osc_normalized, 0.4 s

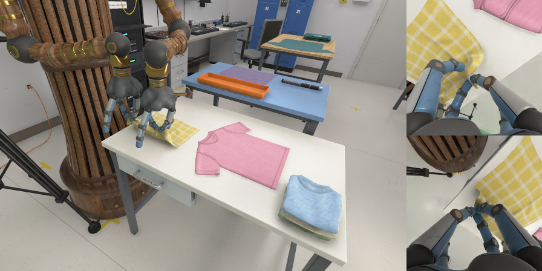R 415 38 781, 1 -1 -100, 92 38 0, 0, tips 0 -8 181, 17 0 180, 0 9 180, -116 0 177. L 570 102 781, 0 -1 -100, 93 38 0, 0, tips 0 -1 176, 43 0 179, 1 -19 175, -116 0 177. Base. Camera 1191 -205 1231, -63 53 -57, 61 79 6

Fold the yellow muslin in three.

[-0.013, 0.038, 0.001, -0.178, -0.079, -0.001, 1.00, 0.000, 0.000, 0.000, 0.000, 0.000, 0.000, 0.000, 0.000, 0.000, 0.000, 0.000, 0.000, -0.021, 0.025, 0.001, -0.174, -0.067, 0.008, 1.00, 0.000, 0.000, 0.000, 0.000, 0.000, 0.000, 0.000, 0.000, 0.000, 0.000, 0.000, 0.000, 0.000, 0.000, 0.000]
